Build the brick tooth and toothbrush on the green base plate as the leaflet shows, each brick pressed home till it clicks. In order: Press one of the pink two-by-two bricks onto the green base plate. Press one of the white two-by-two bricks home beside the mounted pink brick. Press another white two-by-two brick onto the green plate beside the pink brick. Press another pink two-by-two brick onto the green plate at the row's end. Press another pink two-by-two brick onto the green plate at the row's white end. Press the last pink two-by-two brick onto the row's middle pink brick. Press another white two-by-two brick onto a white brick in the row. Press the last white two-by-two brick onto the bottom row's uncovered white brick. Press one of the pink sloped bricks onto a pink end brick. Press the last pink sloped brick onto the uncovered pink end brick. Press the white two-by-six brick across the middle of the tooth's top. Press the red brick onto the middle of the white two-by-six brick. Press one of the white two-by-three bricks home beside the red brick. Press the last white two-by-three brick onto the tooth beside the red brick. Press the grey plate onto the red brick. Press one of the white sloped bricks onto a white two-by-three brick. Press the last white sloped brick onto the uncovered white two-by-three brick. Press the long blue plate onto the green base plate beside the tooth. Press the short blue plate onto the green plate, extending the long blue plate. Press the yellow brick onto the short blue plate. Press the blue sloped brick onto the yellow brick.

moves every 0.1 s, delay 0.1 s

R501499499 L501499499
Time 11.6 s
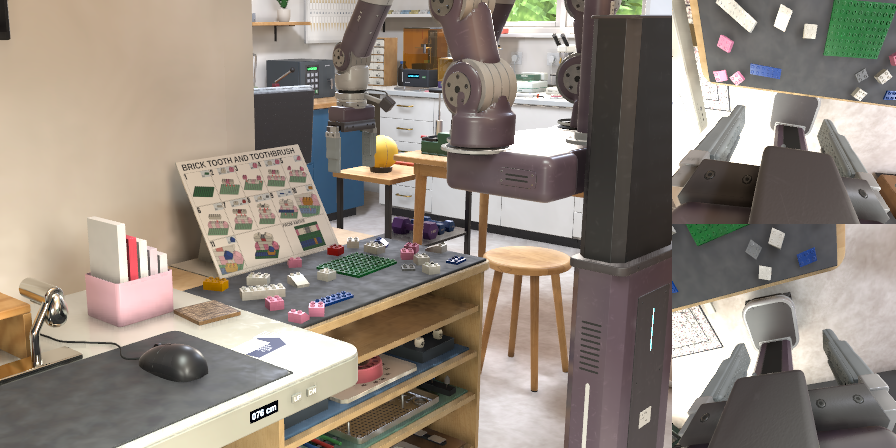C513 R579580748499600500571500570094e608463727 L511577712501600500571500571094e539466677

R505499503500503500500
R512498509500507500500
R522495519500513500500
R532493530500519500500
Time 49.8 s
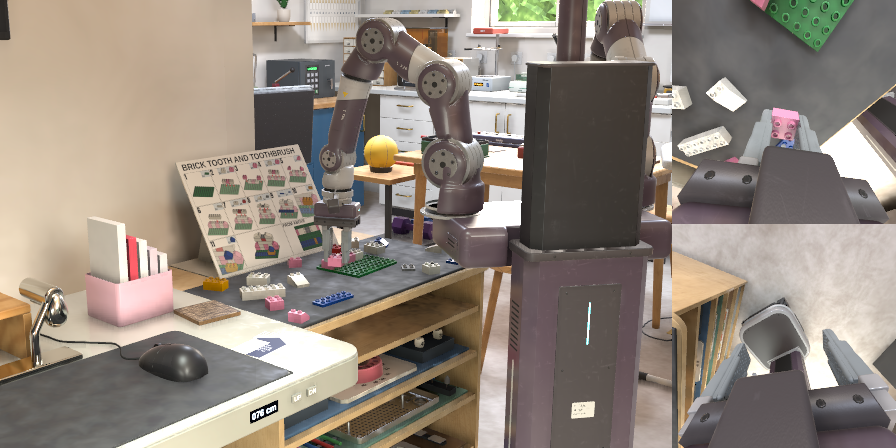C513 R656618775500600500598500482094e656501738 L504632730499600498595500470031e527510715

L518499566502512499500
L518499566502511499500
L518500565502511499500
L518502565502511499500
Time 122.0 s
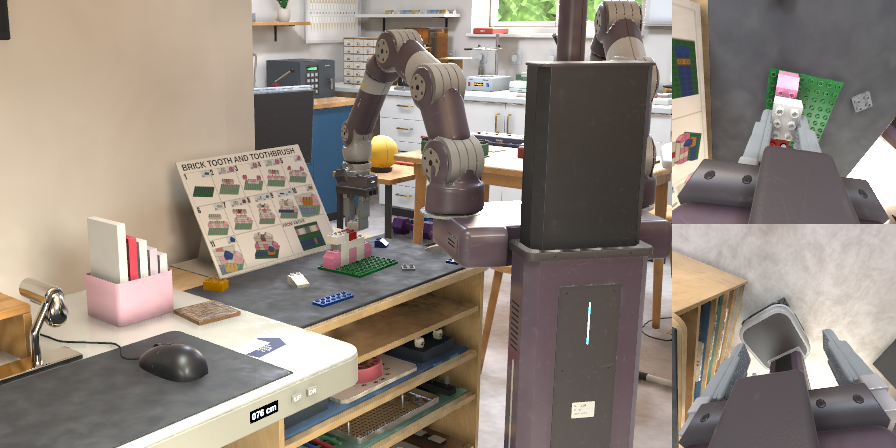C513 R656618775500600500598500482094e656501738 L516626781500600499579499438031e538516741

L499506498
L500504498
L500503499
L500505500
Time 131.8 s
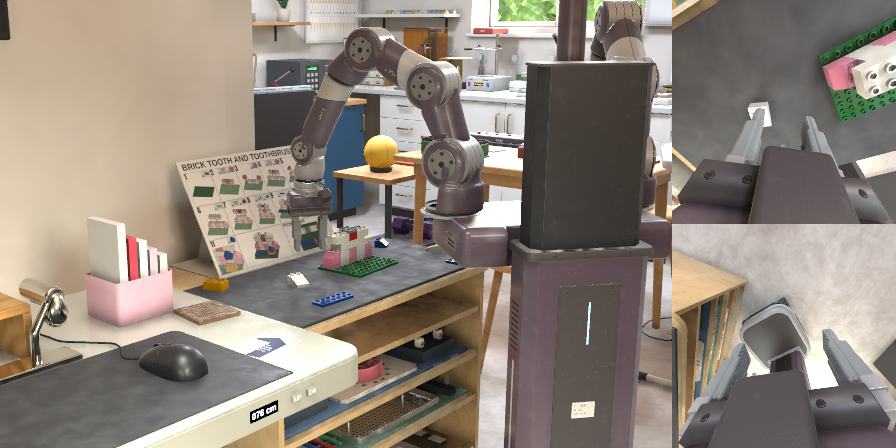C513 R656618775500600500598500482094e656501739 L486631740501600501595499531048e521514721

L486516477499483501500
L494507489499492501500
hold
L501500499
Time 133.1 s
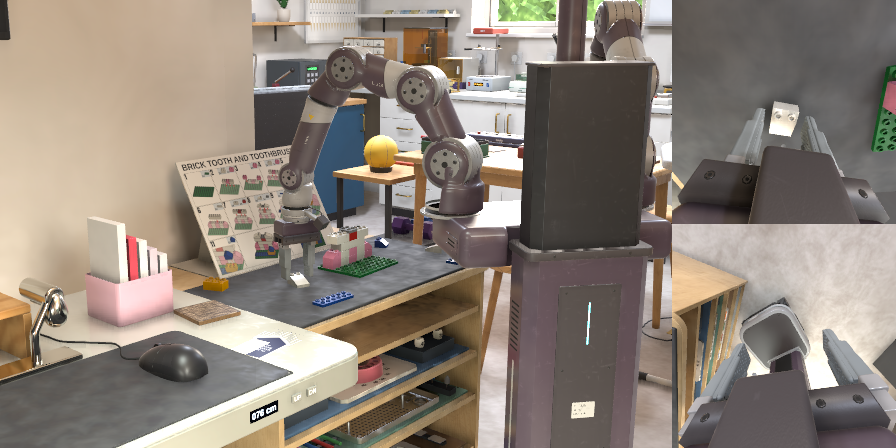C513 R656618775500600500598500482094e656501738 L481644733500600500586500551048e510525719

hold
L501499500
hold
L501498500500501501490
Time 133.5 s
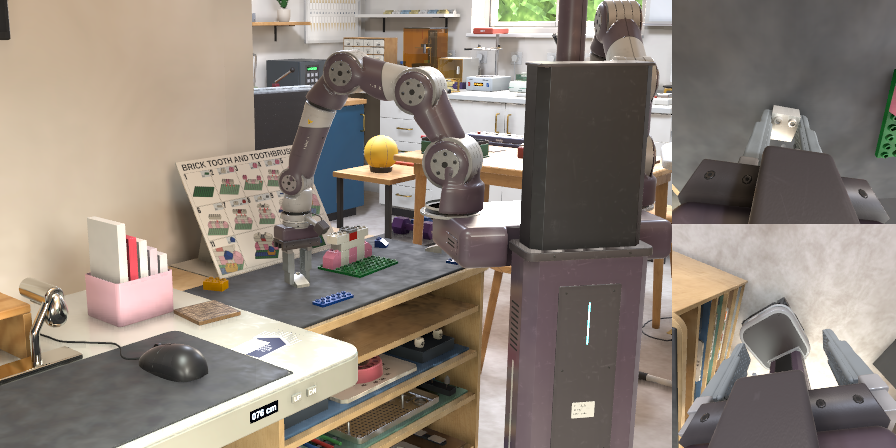C513 R656618775500600500598500482094e656501739 L481646733500600500586500552031e509526719

L503492502500503501490
L506484507500508500500
L513471517500517499500
L519459527500527499500
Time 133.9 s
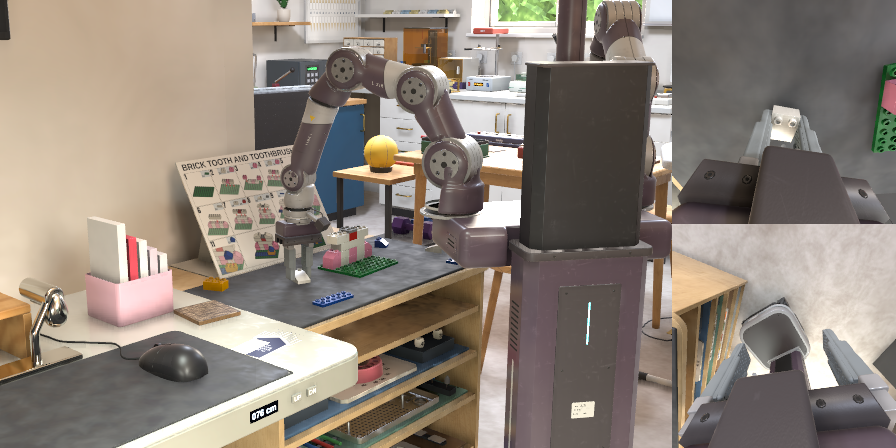C513 R656618775500600500598500482094e656501739 L482642734500600500589500546031e512523720

L525453535500535500500
L528455539500539499500
L529466541500541499500
L528479541500541499500
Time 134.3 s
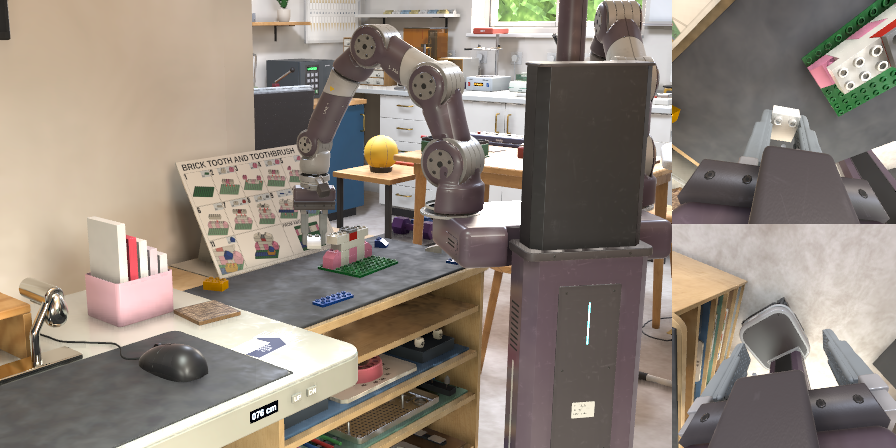C513 R656618775500600500598500482094e656501739 L493622750499600500600501492031e529510724

L526492537500537499500
L522501532500532498500
L516505522501522499500
L509504512501512500500
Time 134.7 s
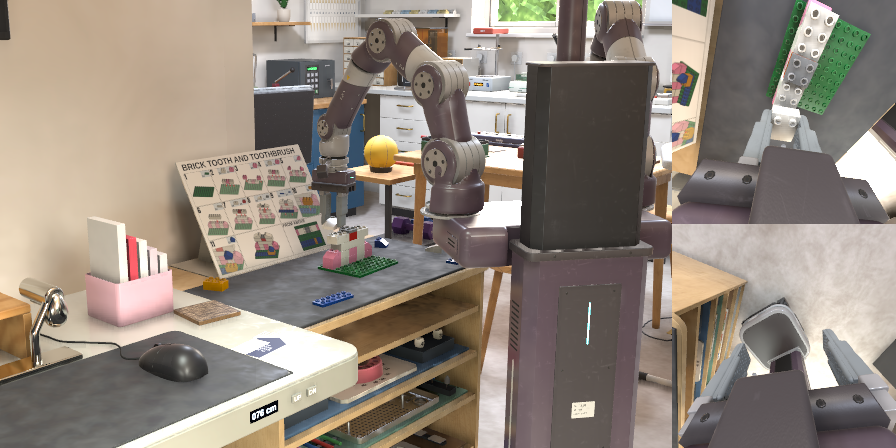C513 R656618775500600500598500482094e656501738 L502620764500600499585499448031e533510729

L504502504
hold
hold
L500503499500501499500
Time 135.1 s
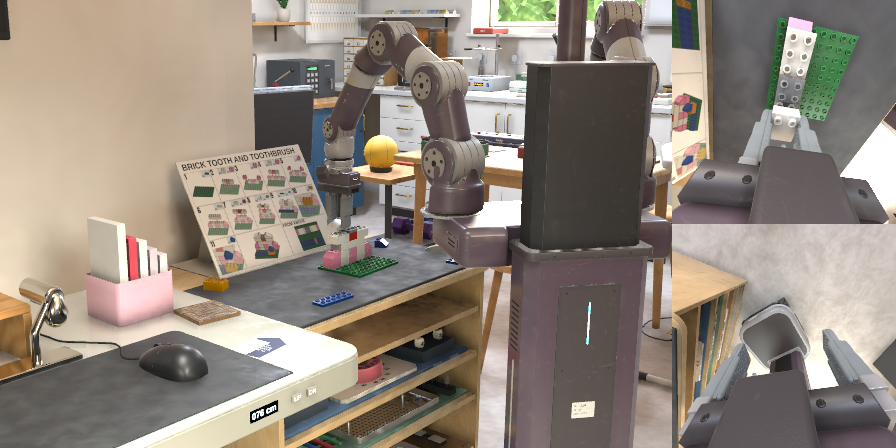C513 R656618775500600500598500482094e656501738 L505621767500600500579500439031e533511731

L501506500
L501505500
L501503500
L501502500
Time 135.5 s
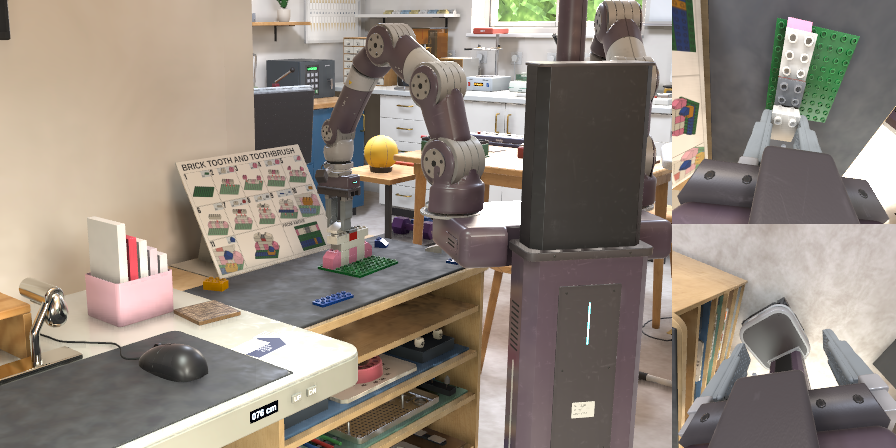C513 R656618775500600500598500482094e656501739 L505623767501600499579499438031e532512732

L501502500
L501505499
L501508499501500500500
L501511499
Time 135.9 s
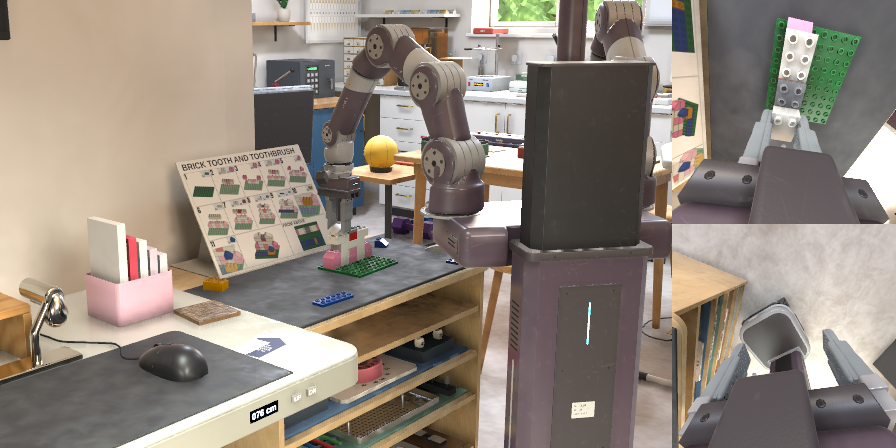C513 R656618775500600500598500482094e656501739 L505624767501600499579499438031e532513733

L501514499
hold
hold
L501509499
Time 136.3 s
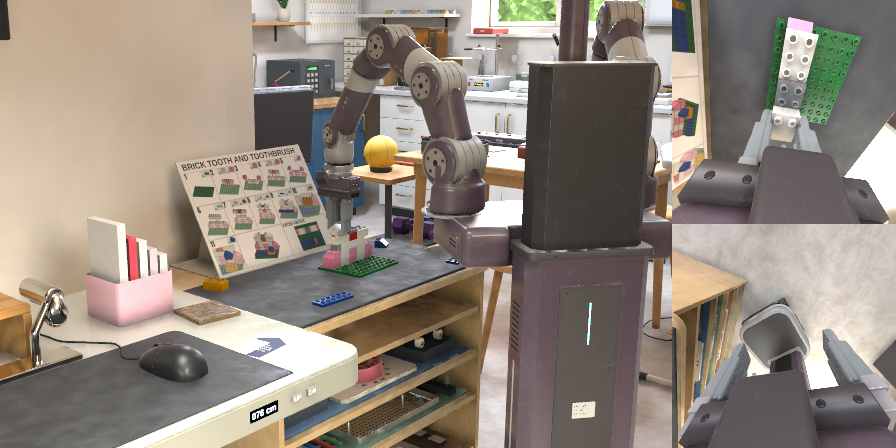C513 R657618775500600500598500482094e656501739 L505624767501600500579499438031e532513733

L501505499
L501504499
hold
hold
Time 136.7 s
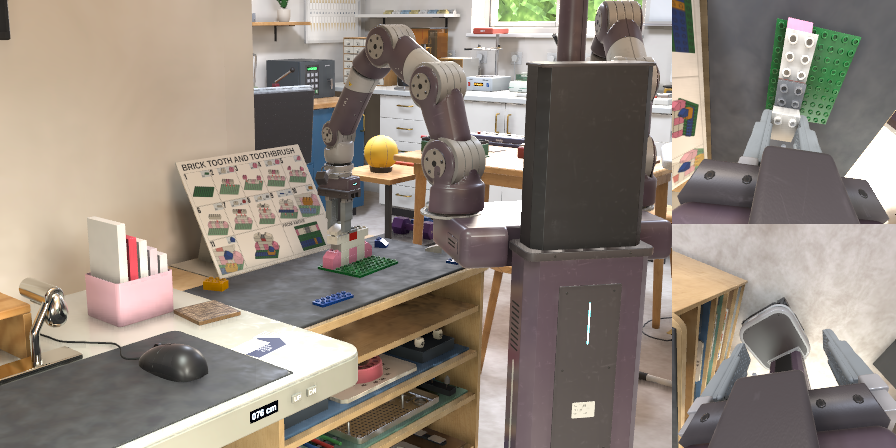C513 R656618775500600500598500482094e656501739 L505624767501600500579499438031e532513733

L501501499
L500498499
L501497499
hold
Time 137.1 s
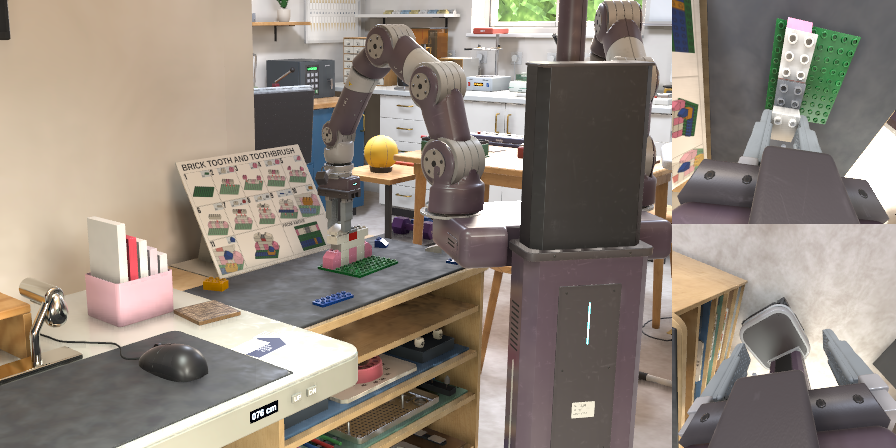C513 R656618775500600500598500482094e656501738 L505624767501600500579499438031e532513733

L501500499
L500502499
L500505499
L501508499
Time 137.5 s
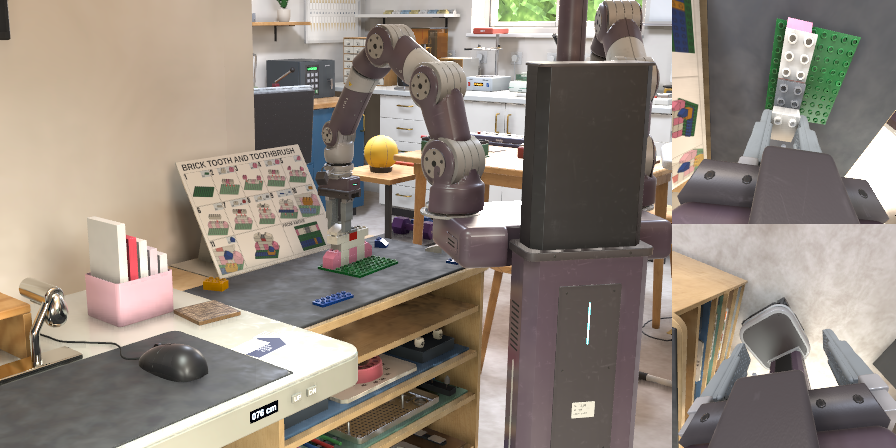C513 R656618775500600500598500482094e656501738 L505624767501600500579499438031e532513733

L501510499
L501512499
L501510499
L501509499
L501505499
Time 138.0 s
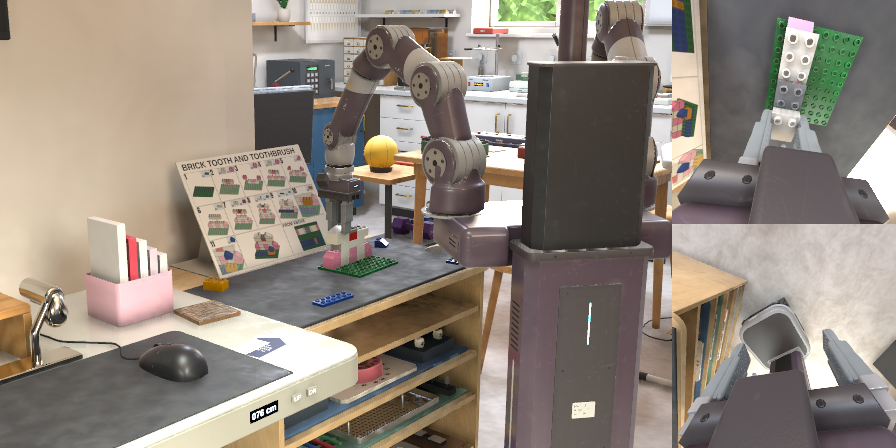C513 R657618775500600500598500482094e656501739 L505625767500600501579500438031e532514733

L501501499
L501500499
hold
hold
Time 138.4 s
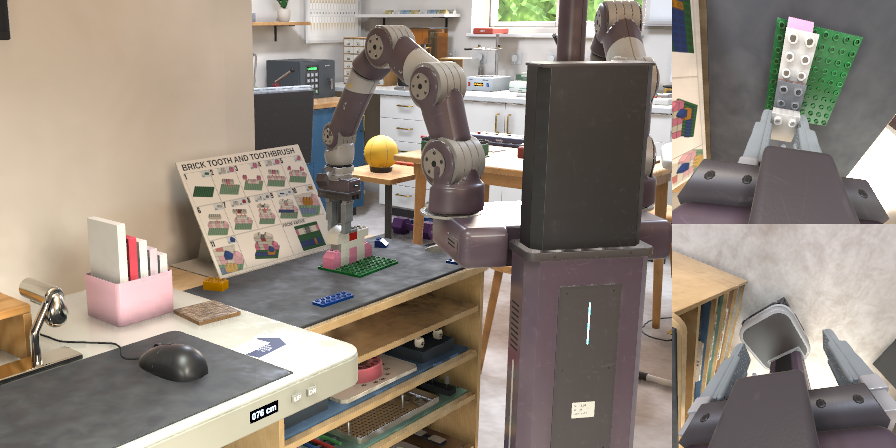C513 R656618775500600500598500482094e656501738 L505625767500600500579500438031e532513733

L501500499500500500512
hold
hold
hold
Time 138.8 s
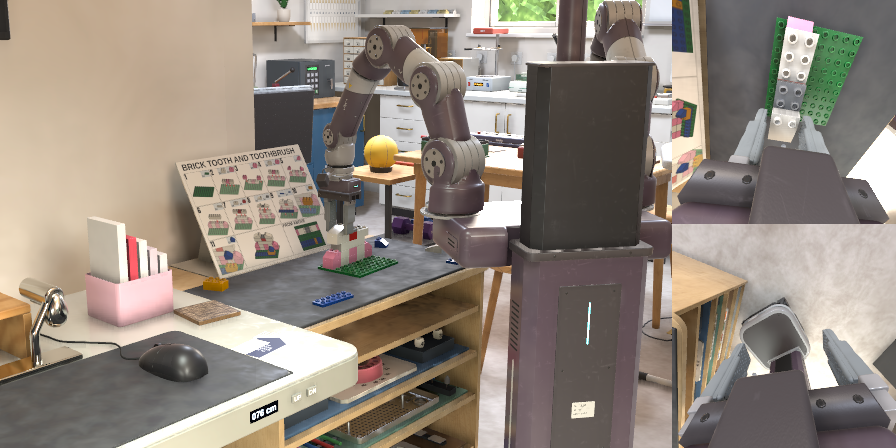C513 R656618775500600500598500482094e656501738 L505625767500600500579500438043e532513733

L500495499
L500488499
L504482501500497500500
L512479505500492500500
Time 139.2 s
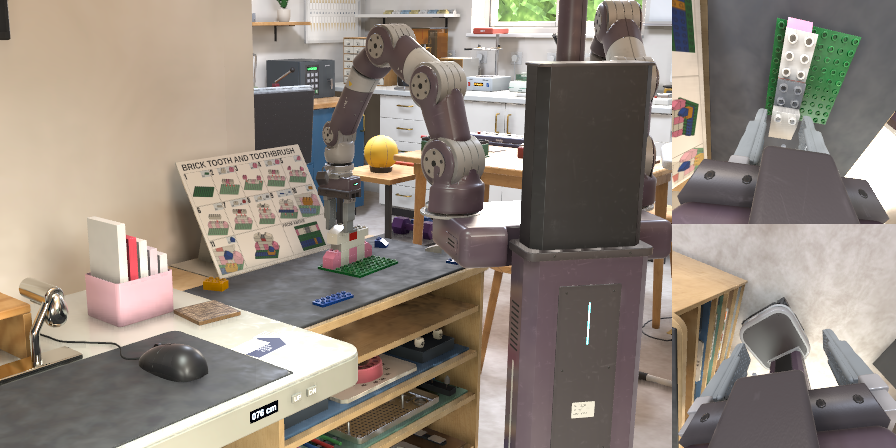C513 R656618775500600500598500482094e656501738 L505623767500600500579500438043e533512732

L524482513500483499500
L538490521500473499500
L548498527500466500506
L554505530500461500500
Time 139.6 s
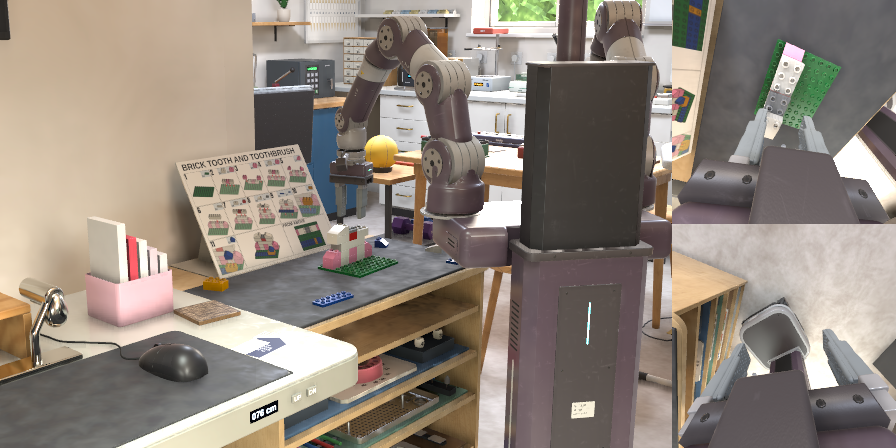C513 R656618775500600500598500482094e656501738 L515616773500600500591500460043e540508732

L556511532501459499500
L556518532501460499500
L556524531501460498500
L556528532501459498500
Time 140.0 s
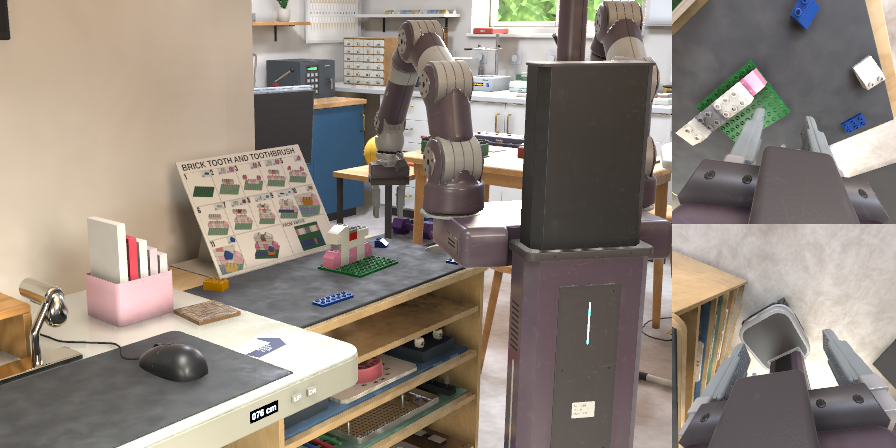C513 R656618775500600500598500482094e656501738 L538621786499600500599501517049e550512741

L555528531501460499500
L553526529501462499500
L544521524502469499500
L530515516502479499500
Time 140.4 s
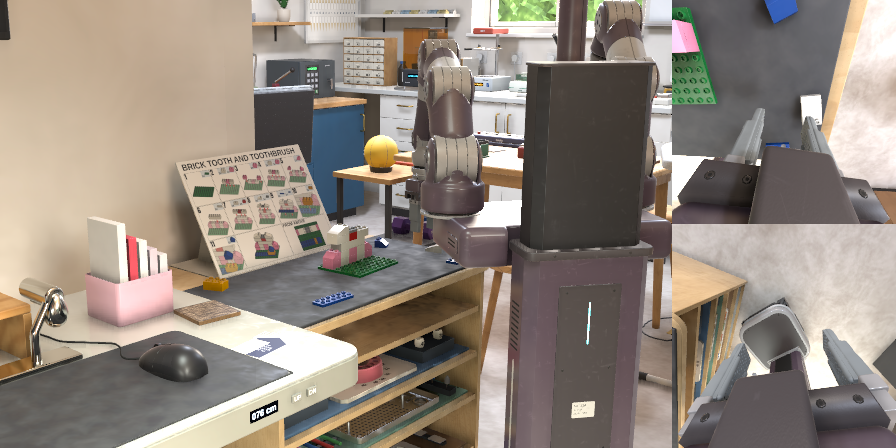C513 R656618775500600500598500482094e656501738 L561632799499600499572501569049e562523754

L516509508501488499500
L507504503501495499500
hold
hold
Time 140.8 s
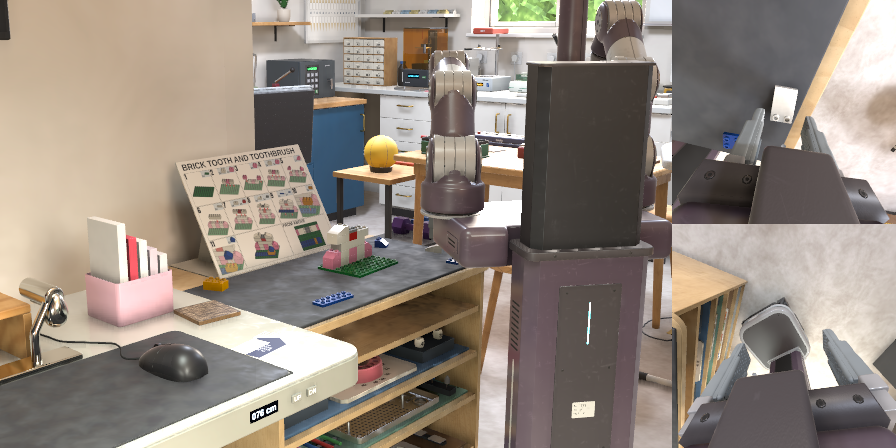C513 R656618775500600500598500482094e656501738 L570637804500600500555501583049e567528758

hold
L497505499
L495511499
L497517499
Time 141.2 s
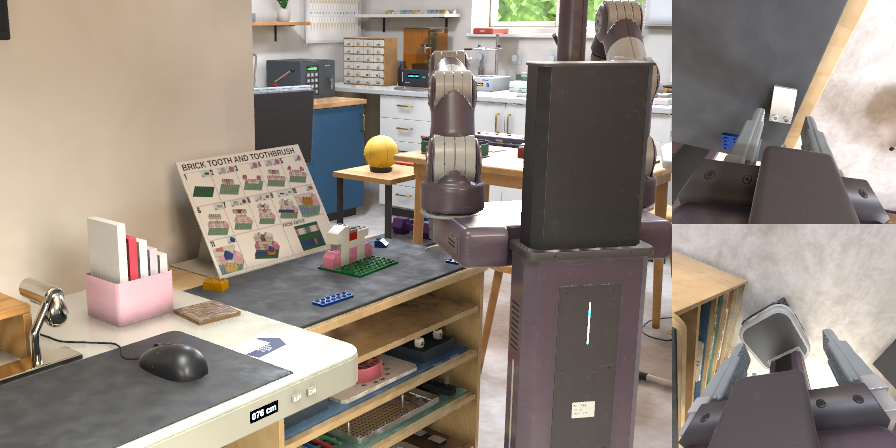C513 R656618775500600500598500482094e656501738 L570638804500600500556500583049e567528758

L499519499
L500514498
L500506499500500500472
hold
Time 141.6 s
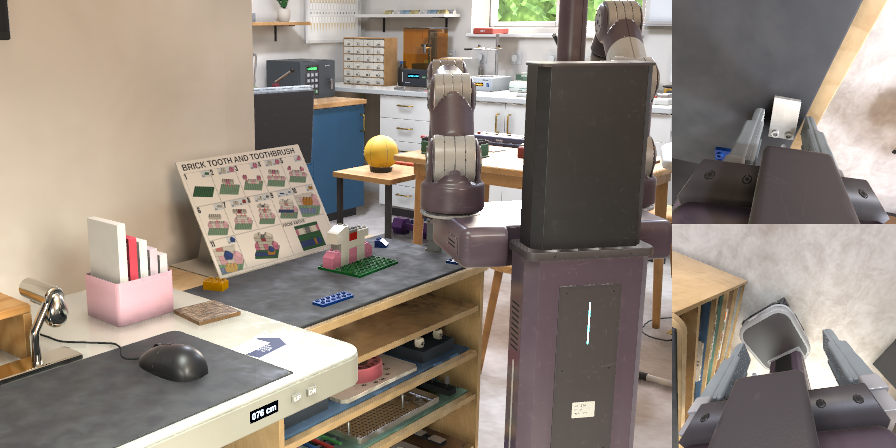C513 R656618775500600500598500482094e656501738 L569645804500600500556500583049e566533761

hold
hold
L499498499501500499490
L498493498501501500490
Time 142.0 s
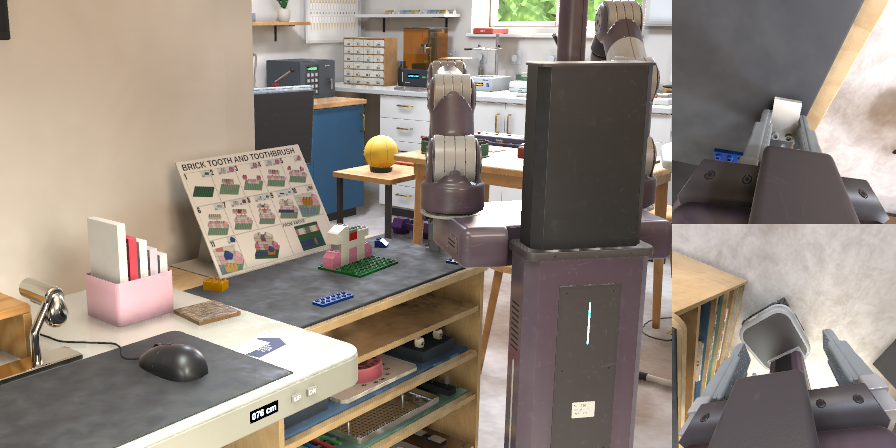C513 R656618775500600500598500482094e656501738 L569646804500600500556500583031e566534761

L495484497500504500500
L485471492499514500500
L473459487500524500500
L461454482500534500500
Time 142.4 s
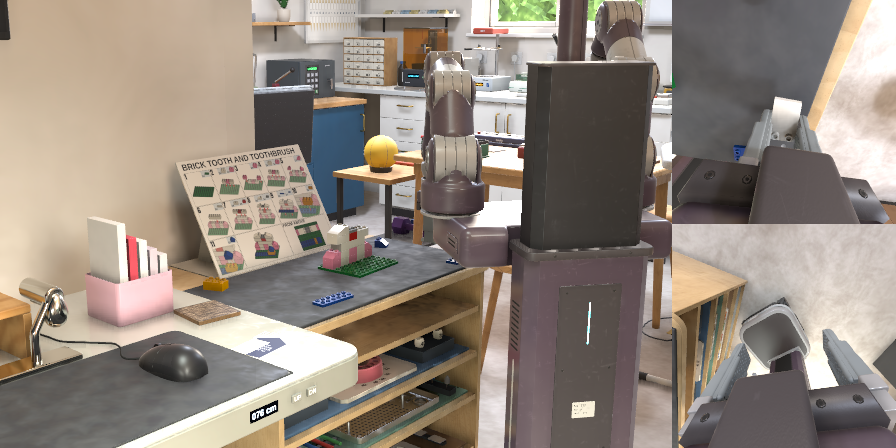C513 R656618775500600500598500482094e656501738 L563634801501600501571499570031e562524755

L453455479499541501500
L450466477499544502500
L449478477498545502500
L449490477498545501500
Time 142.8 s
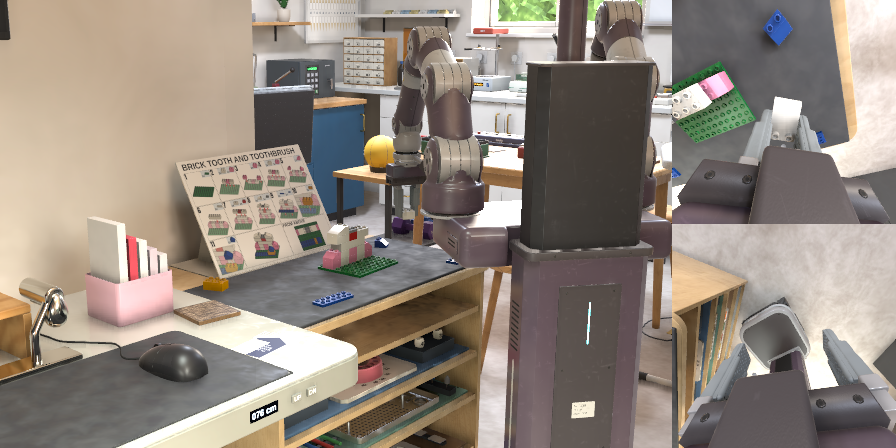C513 R656618775500600500598500482094e656501738 L542619792501600501599499514031e552513744

L450498477499544501500
L452503478500542502500
L456505479500539502500
L467505484499530501500
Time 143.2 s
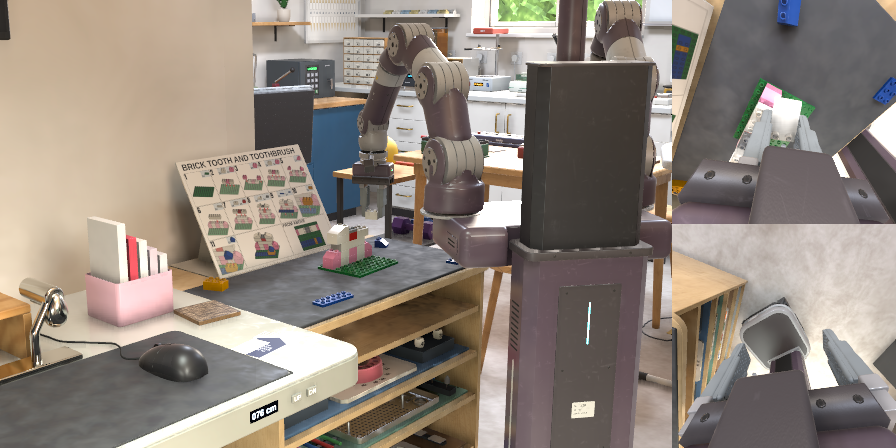C513 R656618775500600500598500482094e656501738 L522620784501600500588499453031e542513739

L479504490499519501500
L490502495500509501500
hold
hold
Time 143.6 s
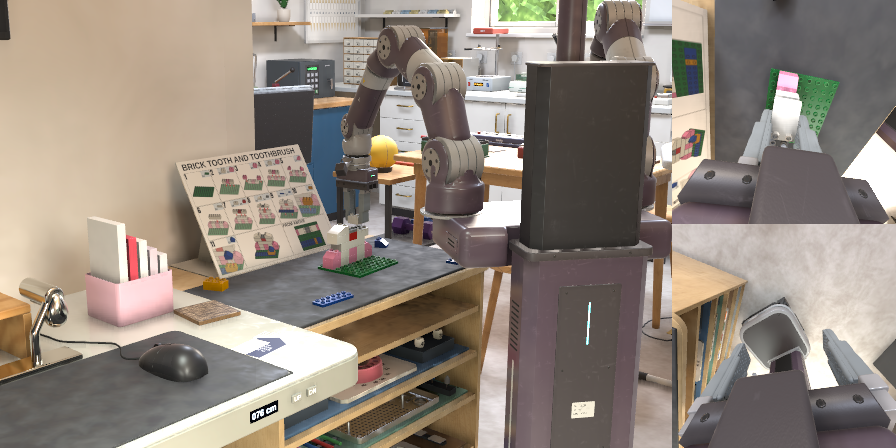C513 R656618775500600500598500482094e656501739 L516621781501600500579499438031e539514739

hold
L500502498
L499505497
L499505498500500501500
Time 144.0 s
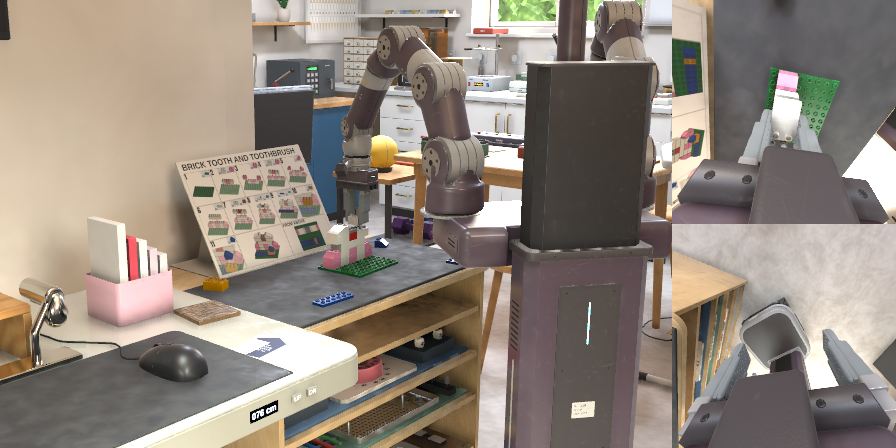C513 R656618775500600500598500482094e656501738 L516622781501600500579499438031e538514739

L500503498
L500502498
L500502499
L500505499
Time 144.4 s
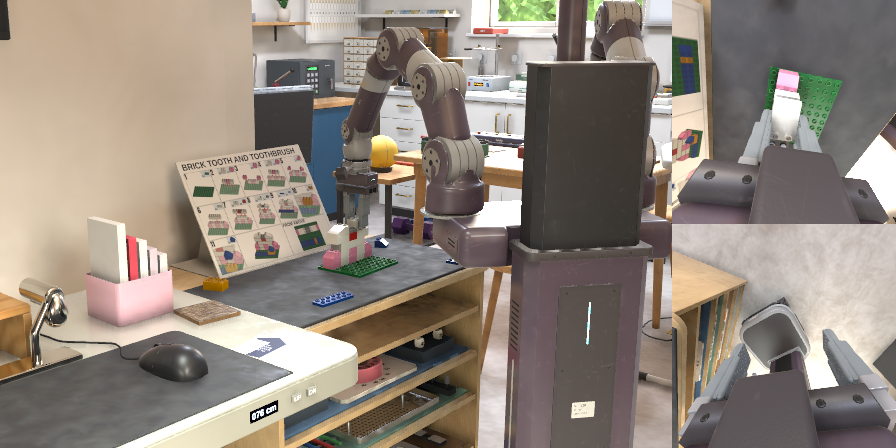C513 R656618775500600500598500482094e656501738 L516624780500600500579500438031e538515740

L500508499
L500510499
L500513499
hold
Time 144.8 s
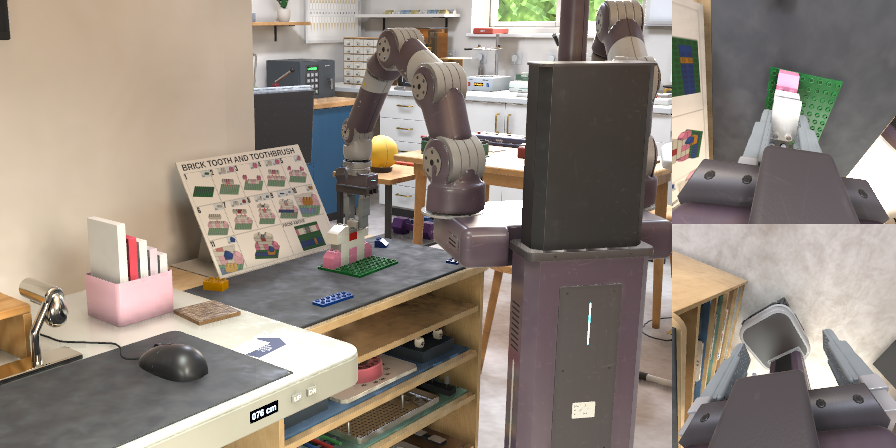C513 R657618775500600500598500482094e656501739 L516624781499600500579501438031e538515740

hold
L500508499
L500504499
L500503499
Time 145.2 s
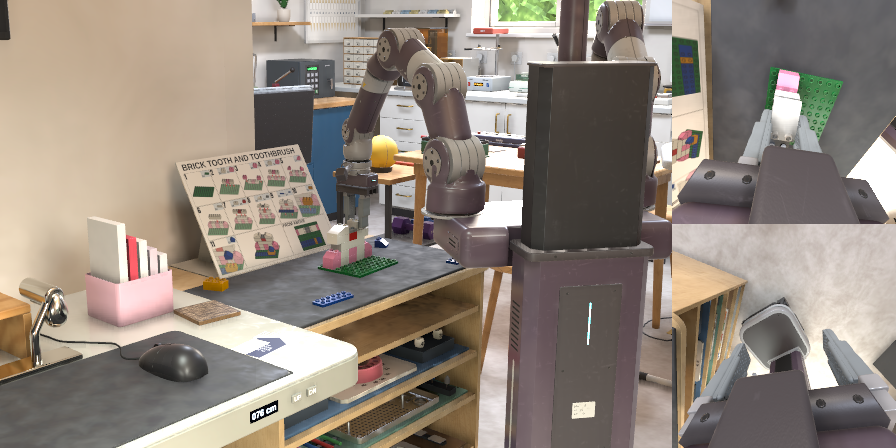C513 R657618775500600500598500482094e656501739 L516624781499600500579501438031e538515740

hold
hold
L500500499
L500498499
L500497500
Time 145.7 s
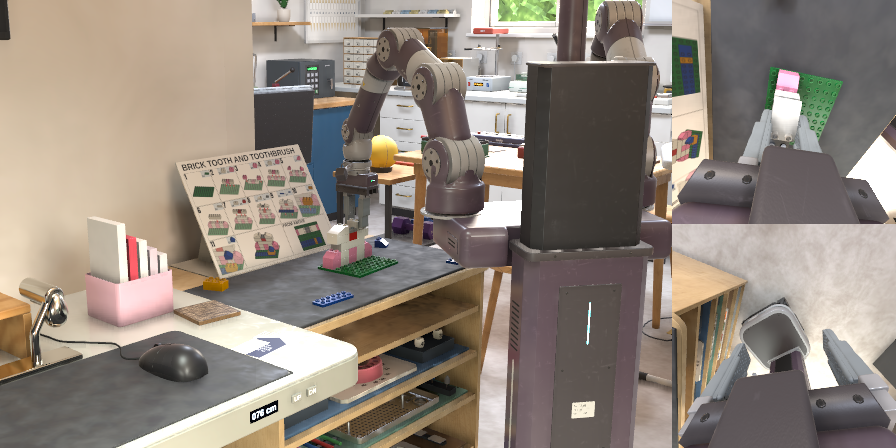C513 R656618775500600500598500482094e656501738 L516624781500600500579500438031e538515740

hold
L500499500
L500502499
L500505499
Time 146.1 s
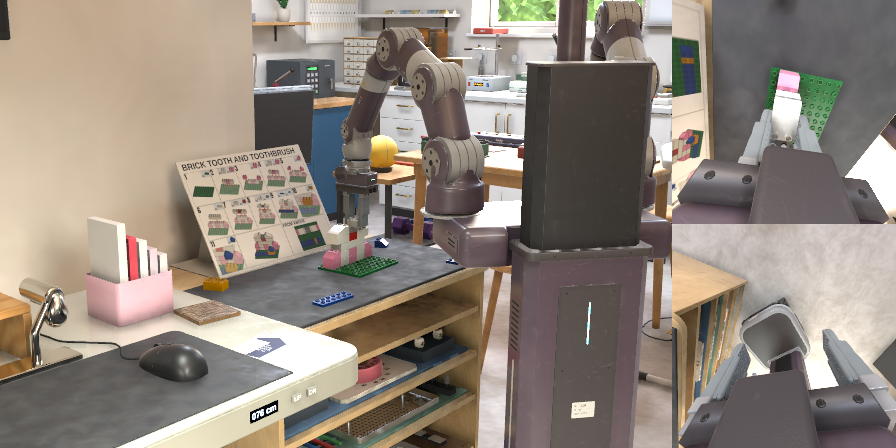C513 R656618775500600500598500482094e656501738 L515624781500600500579500438031e538515740

L500508499
L500509499
L500511499
hold
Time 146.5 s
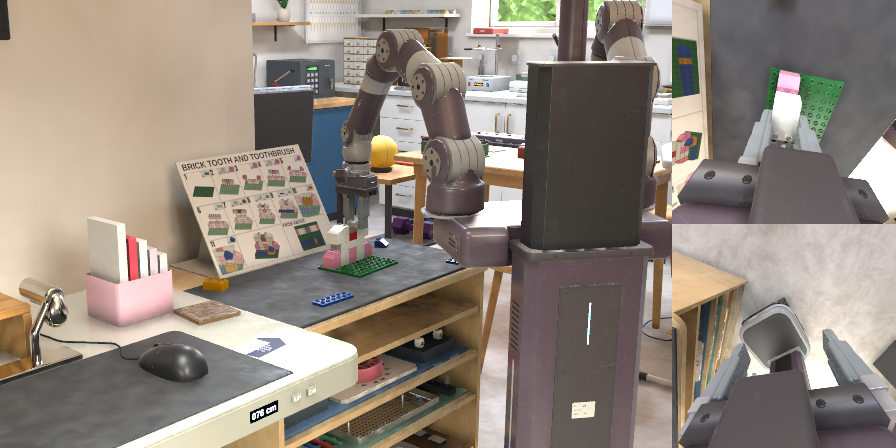C513 R657618775500600500598500482094e656501739 L515625781500600500579500438031e537516741

L500509499500500499500
L500504499
L500500499
L501499499
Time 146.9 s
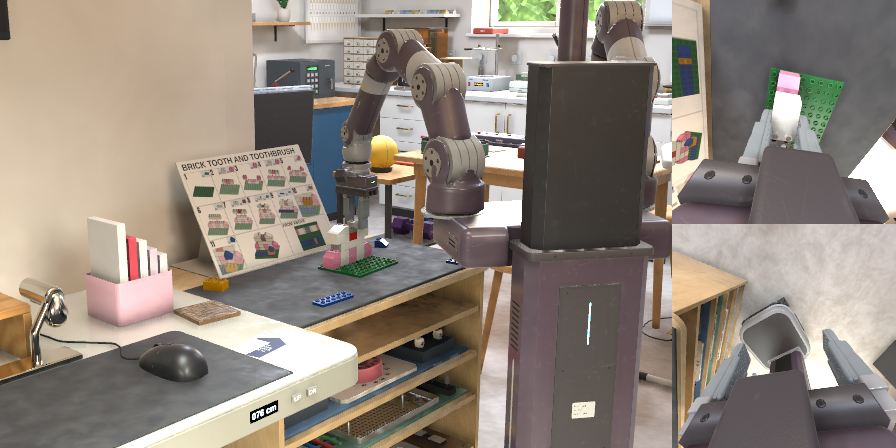C513 R656618775500600500598500482094e656501739 L515625781500600500579500438031e537516741

hold
hold
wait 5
L501499499500500500512
hold
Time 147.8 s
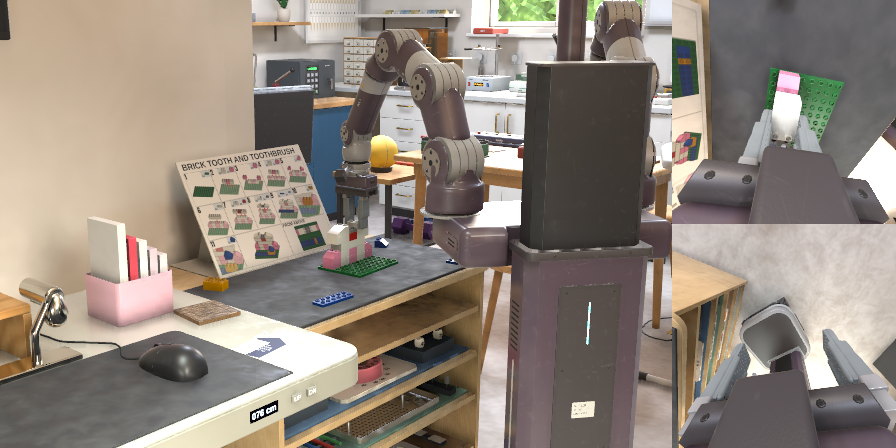C513 R656618775500600500598500482094e656501738 L515625781500600500579500438031e538515740

hold
hold
L500496499
L500489499
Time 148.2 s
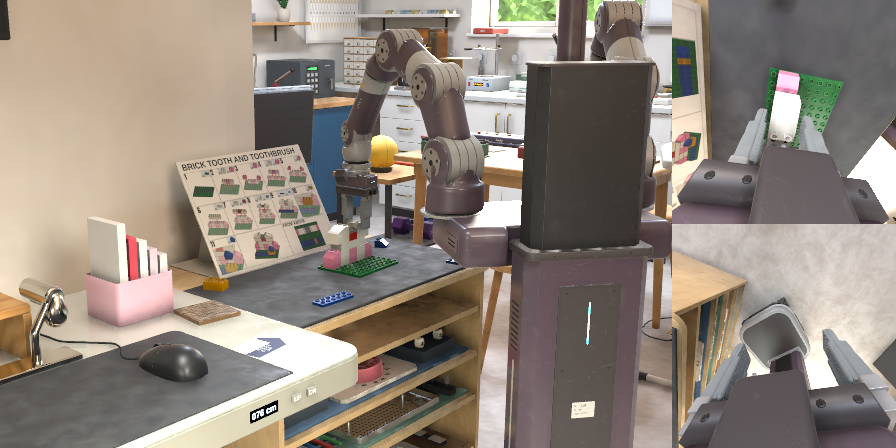C513 R656618775500600500598500482094e656501738 L516625781500600500579500438043e538515740

L498481494
L494474486500501500500
L487476474
L481486461500502500500
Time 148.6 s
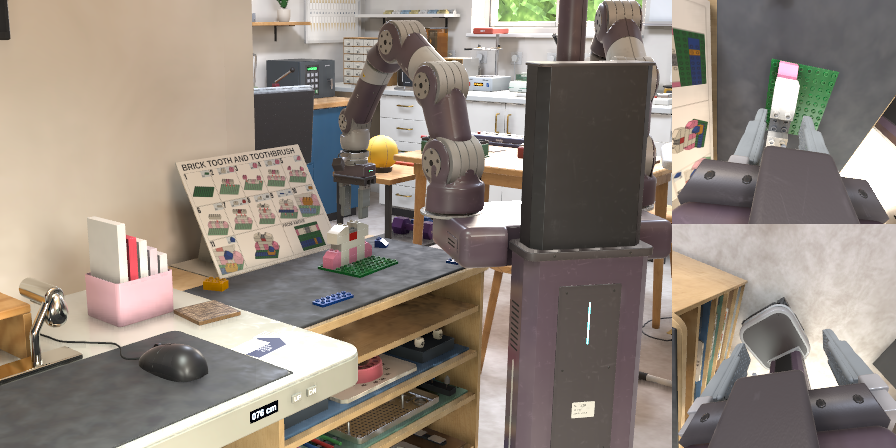C513 R656618775500600500598500482094e656501738 L512615775500600500578500438043e539509733

L477498451499502500505
L477506443499502500500
L479514437499502500500
L483522431499503501500
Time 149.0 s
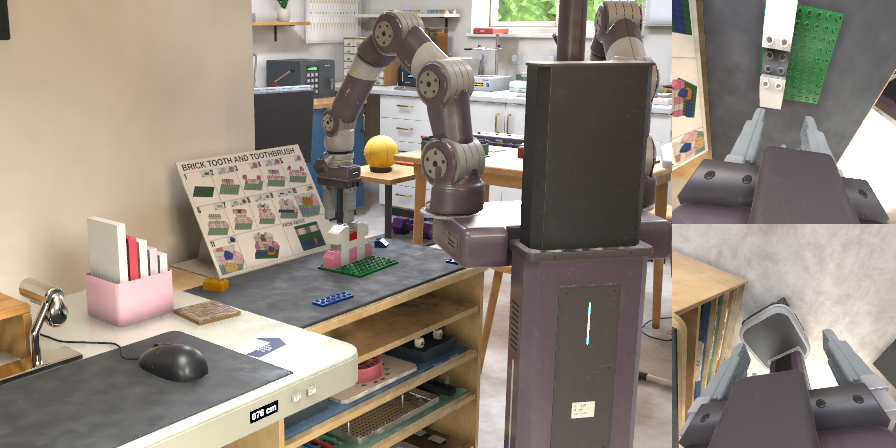C513 R656618775500600500598500482094e656501739 L503617752501600501576500435048e534506721

L488527426
L494529422499502501500
L501529423499502501500
L506527427498502501500
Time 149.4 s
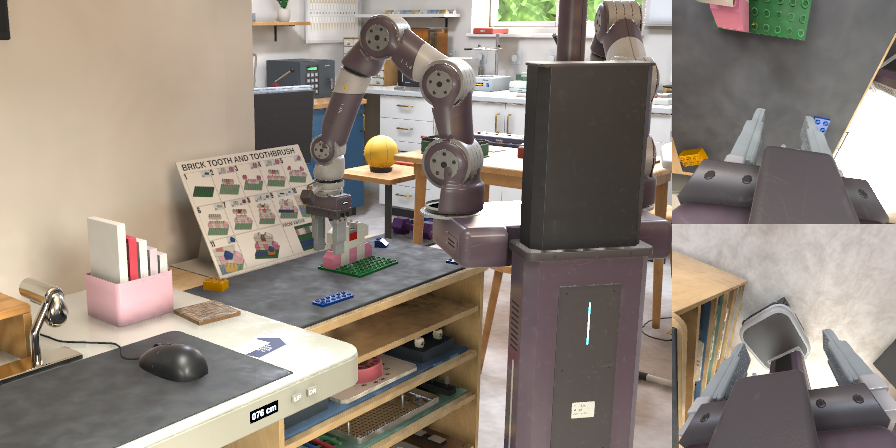C513 R656618775500600500598500482094e656501739 L499630720501600502574501433048e526509709

L508522441498502501500
L507516460
L505509478
L503503490
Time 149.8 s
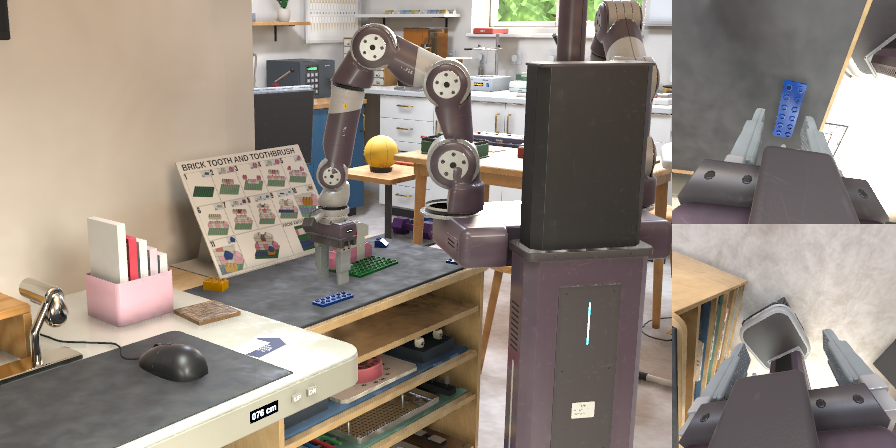C513 R656618775500600500598500482094e656501739 L501637703500600501573501432048e522512700

hold
L501499499499501500500
hold
L500500500
